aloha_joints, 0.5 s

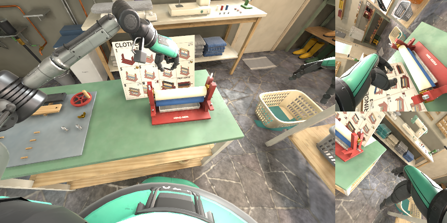R joints 65 94 -58 103 102 -56 -14, 465 -437 252, 0 1 -100, 93 36 0, 96, tips 15 -12 123, 21 106 124, 4 106 125, -13 107 122, -28 104 102. L joints 71 41 -58 105 73 -68 -23, 528 55 254, 30 7 -95, -28 96 -2, 13, tips 15 -26 124, 15 -66 125, 6 -43 74, -10 -41 66, -21 -39 60. Torso joints 282. Base. Head 6 50. Camera 113 8 546, 57 7 -82, 11 -99 -1
[1.243, 0.708, -1.014, 1.825, 1.275, -1.184, -0.404, 0.14, 0.015, -0.026, 0.124, 0.015, -0.066, 0.125, 0.006, -0.043, 0.074, -0.010, -0.041, 0.066, -0.021, -0.039, 0.060, 1.141, 1.648, -1.014, 1.798, 1.781, -0.974, -0.249, 1.00, 0.015, -0.012, 0.123, 0.021, 0.106, 0.124, 0.004, 0.106, 0.125, -0.013, 0.107, 0.122, -0.028, 0.104, 0.102, 0.282, 0.000, 0.000, 0.000, 0.106, 0.871]

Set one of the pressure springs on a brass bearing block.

[1.077, 1.087, -0.910, 1.892, 1.568, -1.124, -0.638, 0.16, 0.014, -0.025, 0.124, 0.015, -0.068, 0.125, 0.006, -0.043, 0.074, -0.010, -0.041, 0.067, -0.021, -0.040, 0.059, 1.142, 1.649, -1.013, 1.798, 1.780, -0.975, -0.248, 1.00, 0.015, -0.012, 0.123, 0.021, 0.106, 0.124, 0.004, 0.106, 0.125, -0.013, 0.107, 0.122, -0.028, 0.104, 0.102, 0.282, 0.000, 0.000, 0.000, 0.106, 0.871]
